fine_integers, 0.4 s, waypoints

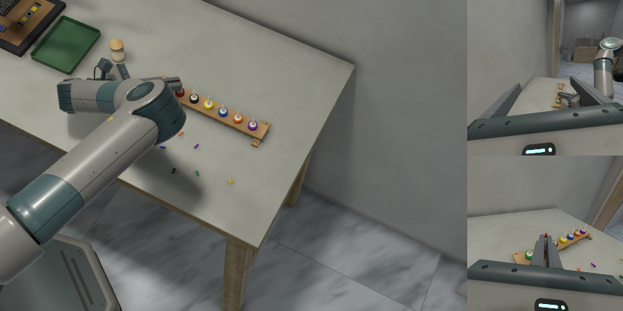R 624 129 66, 95 -9 -31, -9 -100 1, 6. L 479 386 303, 75 -65 -14, -64 -76 13, 128. Camera 276 -714 1324, 26 41 -87, 88 -48 4
62399,12936,6567,24980,-1036,18066,580,47863,38610,30253,19497,-5882,16160,12800

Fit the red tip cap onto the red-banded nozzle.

62348,12983,5818,25018,-949,18052,513,47849,38623,30293,19498,-5893,16170,12800
